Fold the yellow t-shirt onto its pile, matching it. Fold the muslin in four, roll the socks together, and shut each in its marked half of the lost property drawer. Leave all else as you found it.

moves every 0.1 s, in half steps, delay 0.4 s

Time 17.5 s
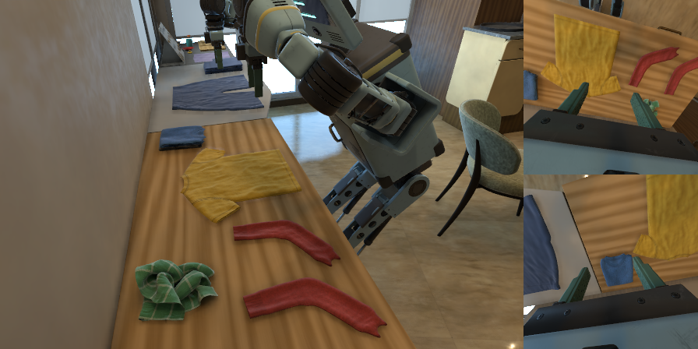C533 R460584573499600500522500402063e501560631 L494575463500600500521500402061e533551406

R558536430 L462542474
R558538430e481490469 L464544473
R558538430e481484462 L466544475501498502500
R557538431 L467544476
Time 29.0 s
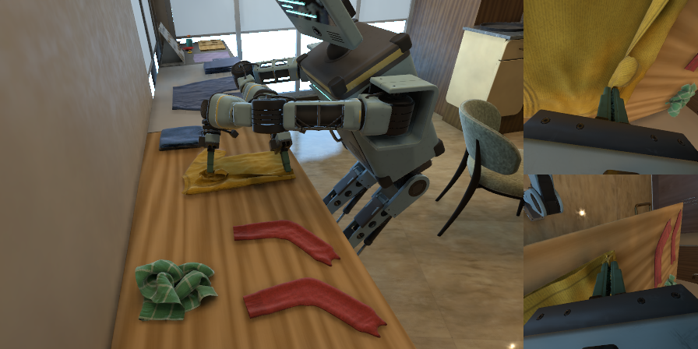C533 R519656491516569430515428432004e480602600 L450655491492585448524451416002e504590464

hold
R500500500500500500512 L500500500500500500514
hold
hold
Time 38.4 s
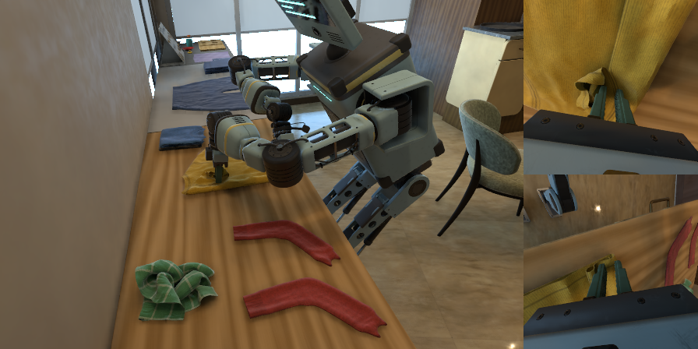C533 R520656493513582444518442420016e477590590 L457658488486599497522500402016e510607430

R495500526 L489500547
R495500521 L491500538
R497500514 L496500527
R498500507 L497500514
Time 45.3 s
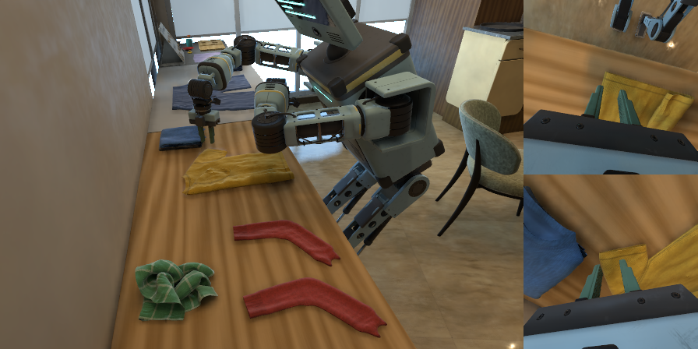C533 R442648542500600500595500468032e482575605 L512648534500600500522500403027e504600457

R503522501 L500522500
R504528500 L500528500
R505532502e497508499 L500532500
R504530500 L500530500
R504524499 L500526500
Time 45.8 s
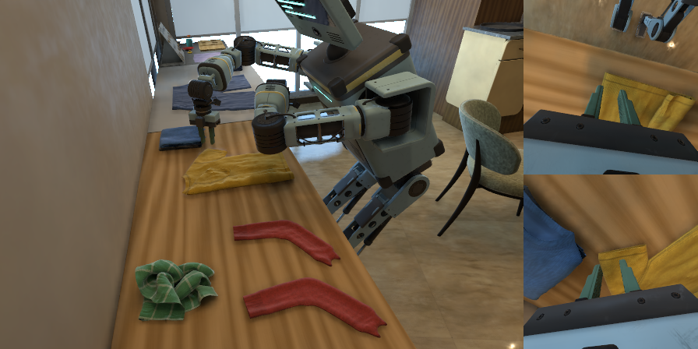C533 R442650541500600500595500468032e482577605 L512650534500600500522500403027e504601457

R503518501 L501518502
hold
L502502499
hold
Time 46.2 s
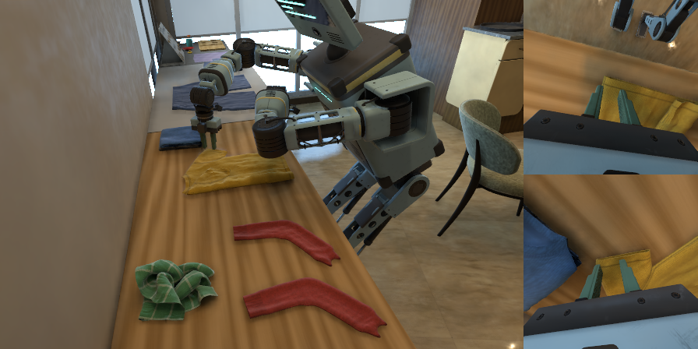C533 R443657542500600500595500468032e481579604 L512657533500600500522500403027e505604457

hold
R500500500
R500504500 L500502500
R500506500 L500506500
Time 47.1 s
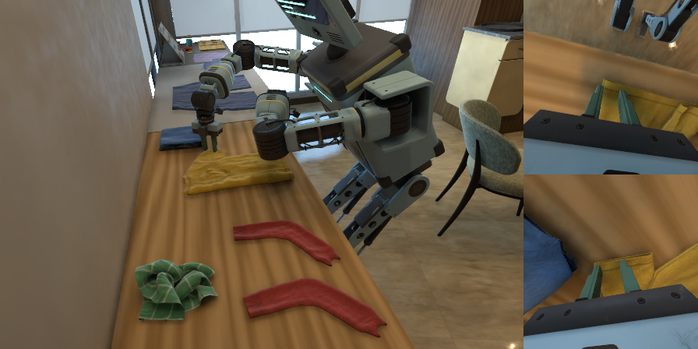C533 R443659542500600500595500468032e481580604 L512659534500600500522500403027e505605457

L500506500
L500506500
hold
hold
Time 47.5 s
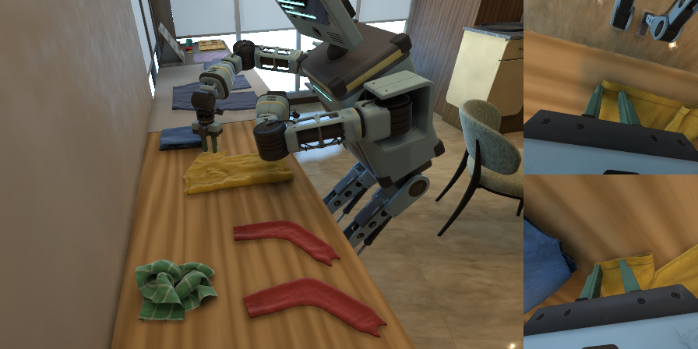C533 R443659542500600500595500468032e481580604 L512660534500600500522500403027e505606457

R498506501500502500493 L500506500500500500493
R496506501 L500506496
R493508503500500500493 L502506493
R491506504 L502506493502500499493
R491506506500500500493 L502506493
R491508506 L500506494500500500495
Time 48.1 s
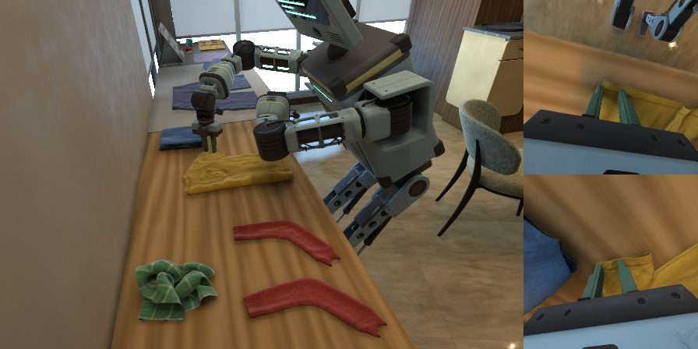C533 R443659542500600500594500467025e481580604 L512660533500600500522500403021e505606457

R491508506500500500495 L502506493
R491508504 L502506493500498500497
R493508503500500500497 L502506493
L500506496500500500497
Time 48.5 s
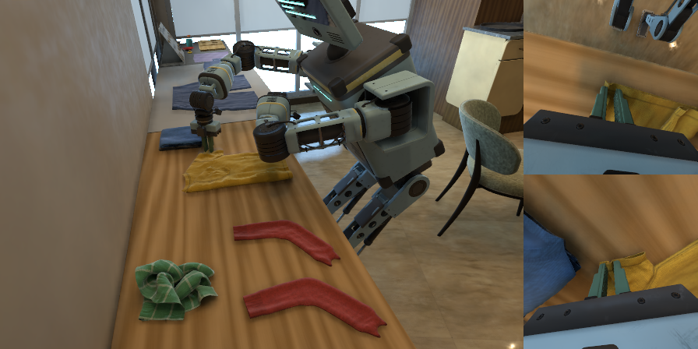C533 R441659542500600500594500467013e481580604 L512660532500600500522500403008e505606456

hold
L499506498
L499506498499500498504
hold
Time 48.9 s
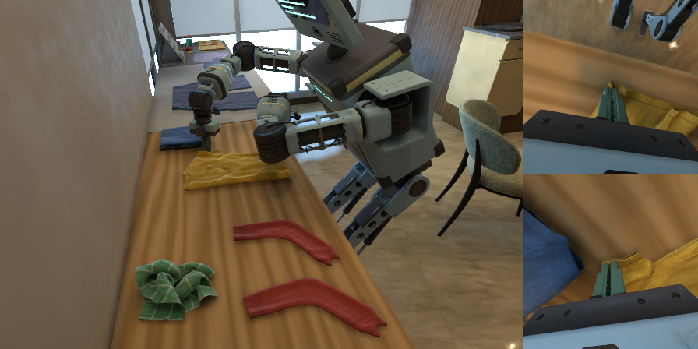C533 R440659543500600500594500467003e481581604 L513660531500600501523501403002e505606454

hold
hold
hold
hold
R499496503 L498502501501500502500
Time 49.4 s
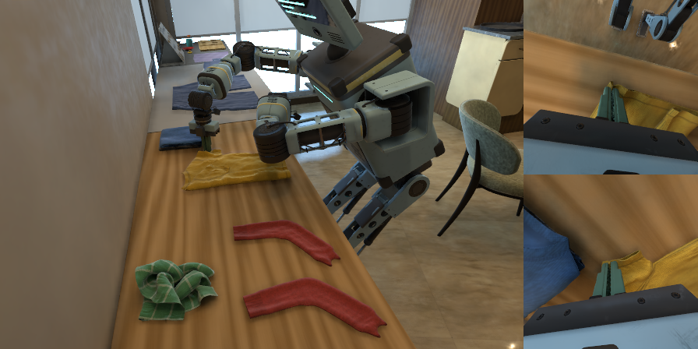C533 R440659543500600500594500467003e481581604 L513660531500600501523501403002e505606454

R499484503500498500500 L498496501504500500500
R497470499500496500500 L499490503507500502500
R500458496503494501500 L500486504510502503500
R501452491503490503500 L499488503512502504500
R503454486504488505500e502468488 L498490501516500502500
R502458478506488504500 L500490500516500502500
R504462473507488506500 L501492497514500503500
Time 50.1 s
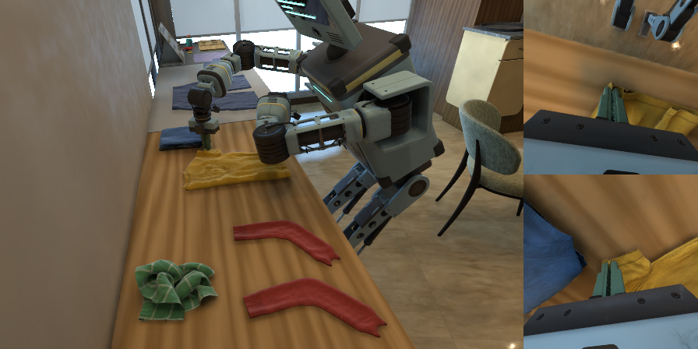C533 R440656543500600500595500469003e481579605 L512659532499600504523504403002e505606453

R505464468507486506500 L501492497517500504500
R507470467507486506500 L501494497517500504500
R505474464509486505500 L499496498517500504500
R506478461510484505500 L499496498519500503500
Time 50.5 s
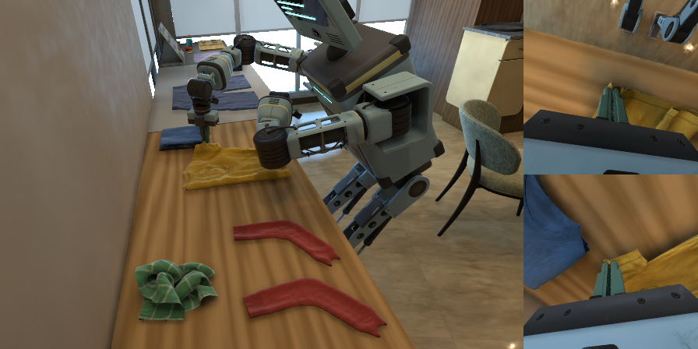C533 R440646540497600503597503476003e481574602 L512657532497599514522514403002e506607448

R507480458510484505500 L500496494519500503500
R507484457510486503500 L502498493516500502500
R507488457510486503500e498484447 L502498493516500502500
R507492457510486505500e501484448 L500498494517500504500
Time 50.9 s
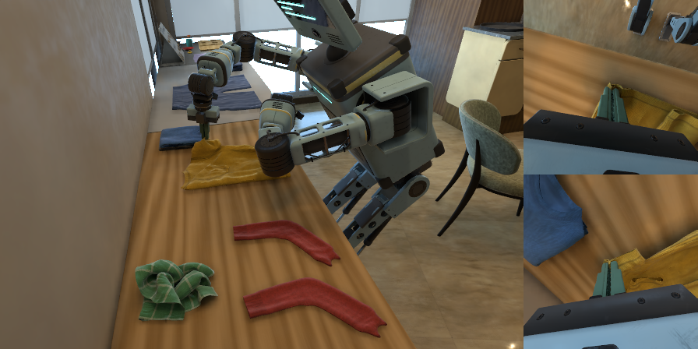C533 R442639533492599508599509487003e481569596 L512655531494596526521527406002e507610441

R507494457510486505500 L501500491517500504500
R508500456512484504500 L503502490517500504500
R508504456514484503500 L502500493517500504500
R508510456514486503500 L500500494517500504500
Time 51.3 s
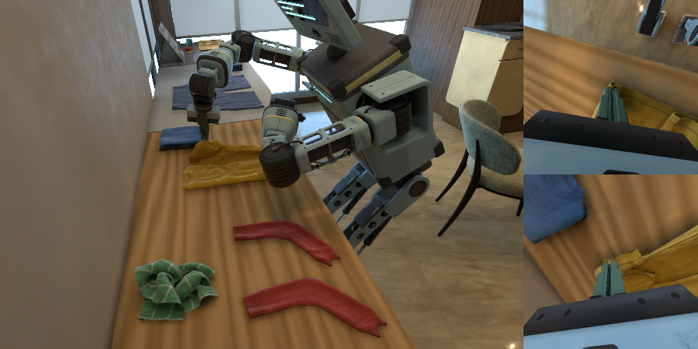C533 R443635522488598515599513500003e480566582 L512654530491591540520541411002e511613431

R507516458514486503500 L500502494516500502500
R506518461514486503500 L502502493516500502500
R506520461514486503500 L502502493517500504500
R507524463514486503500 L502502493517500504500
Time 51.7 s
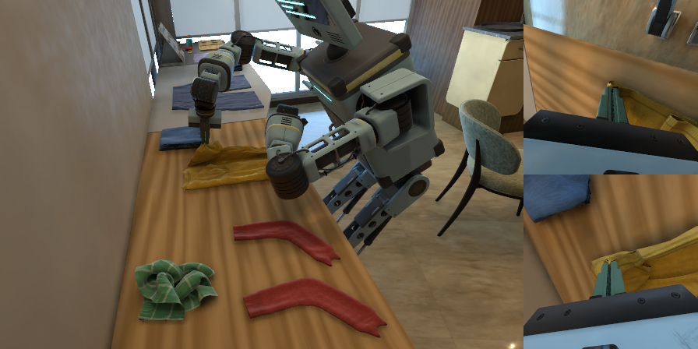C533 R445636512483596523598514513003e481567569 L513654528488585551519552417002e516618423

R506528465513486501500 L500504494514500503500
R505530468512488502500e513520445 L502504493512500504500
R506534472511490500500e515520451 L502504495510500503500
R504538473511490500500 L502504495510500503500
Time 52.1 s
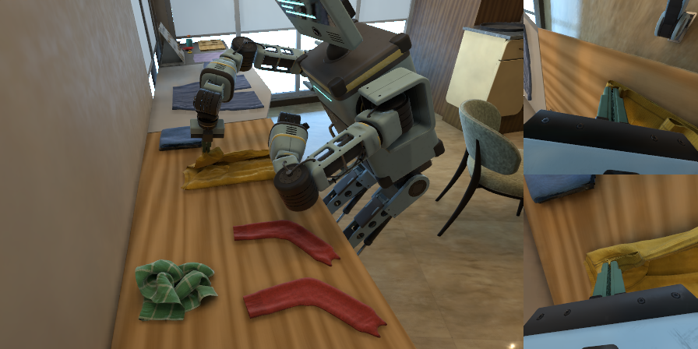C533 R447640504478593531596514525003e482571556 L513655527486578561517562424002e522622416

R504542477510490498500 L500504496510500503500
R503538480508490499500 L500504496510500503500
R503532486506492500500 L501504497507500502500
R501524491504494500500 L501502497504500500500
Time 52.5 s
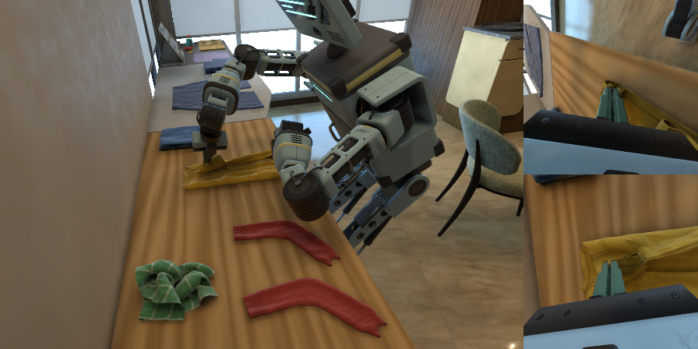C533 R448646498475590537594512533003e485574548 L513656526484573567516569429002e526625413

R500514496 L500502500
hold
hold
hold
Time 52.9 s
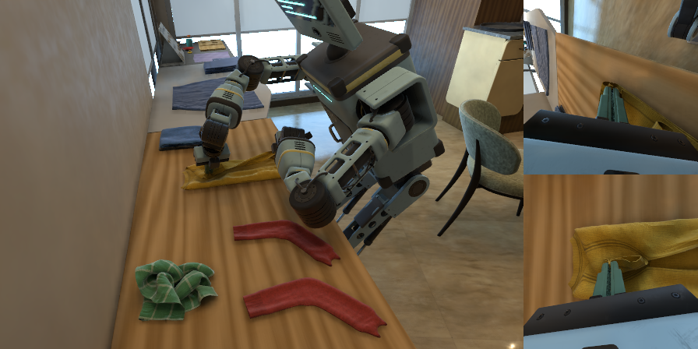C533 R449654493473587541591509540003e488583539 L513656525483568572515574434002e530627409

R498492505498502501500 L500498500
R497482510496502500500 L500496500
R496470517493504498500 L500494500
R494464524493506498500 L500492500502500499500
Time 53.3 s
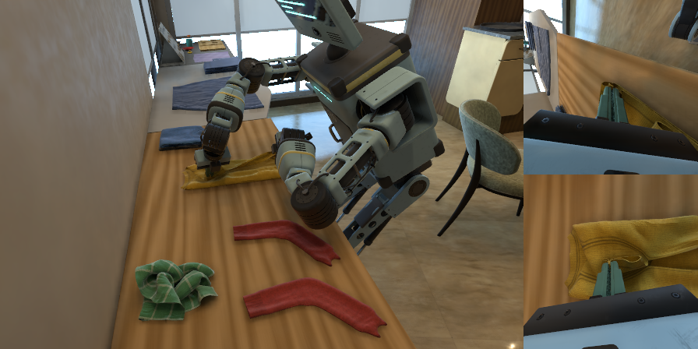C533 R449656493473587541591509541003e488583539 L513657525483567572515574434002e530628409

R495464530490506497500 L500492500
R493466533490504497500e487462548 L502494499
R494468535488506498500 L503494501
R494472535488508498500 L502496499
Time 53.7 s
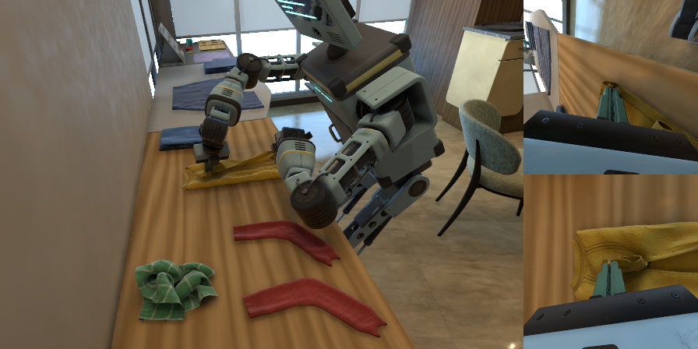C533 R448650496475589538592510538003e485578545 L513655525483567572515574435002e530627409

R494478539488508498500 L500496500
R493480542490506497500 L499496498
R491480542490506497500 L499496498
R493482542488508498500 L499496498
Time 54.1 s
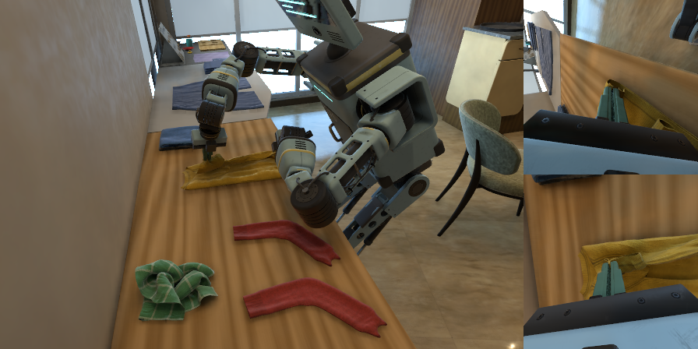C533 R447644503477592533593512534003e483572554 L514654525483567572515574435002e530626409

R493482542488508496500 L501496497
R492486540488508496500 L500498496
R496492523496506500500e501490525 L500498494
R500500504503502501500 L502500493
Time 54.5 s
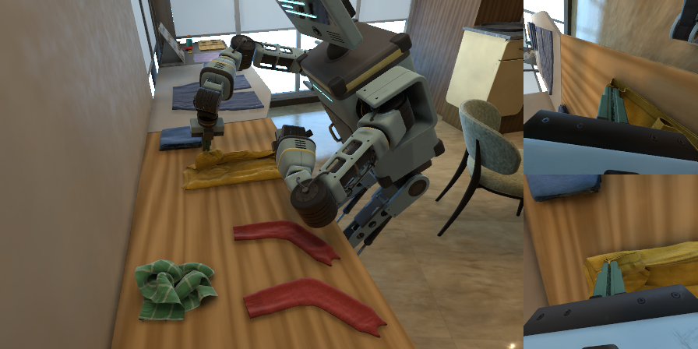C533 R445639513480595525596513527003e480568570 L513653524484567572515574435002e530626409

R504510483512496502500 L503502492
R505520470517494504500 L503502492
R505524464517494504500 L502502493
R507524463517492504500 L501504491
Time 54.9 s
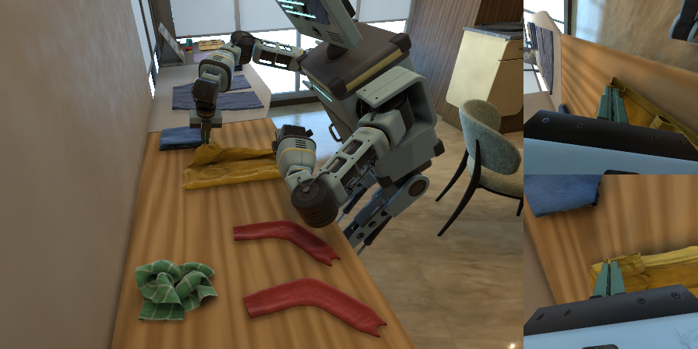C533 R444637518482596522597513522003e480566576 L514653523483567572515574435002e530625407

R507526463517492504500 L502504493
R506530465517492504500 L503504492
R504532466514492503500 L503504492
R505532470513492501500e513526441 L502506493
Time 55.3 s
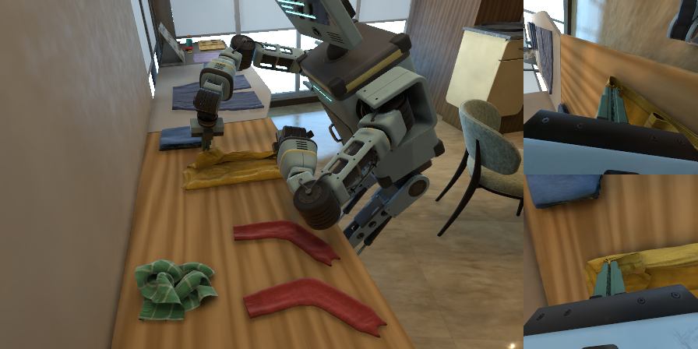C533 R445641512479593531595512528003e480568567 L514653522483567572515574435002e531625406

R505534470515492500500e520528441 L502508493
R506534472513492501500 L502508493
R505530479511494500500 L500506496
R501520487507496502500 L499504498
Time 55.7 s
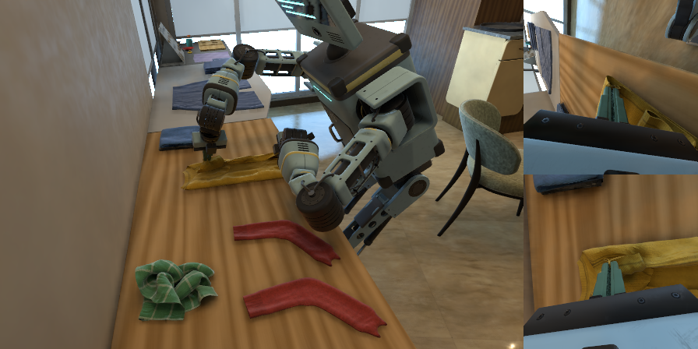C533 R446647504475588541593511535003e483574553 L515654520483567572515574435002e533625405

R500512494504498500500 L499502498
hold
hold
hold
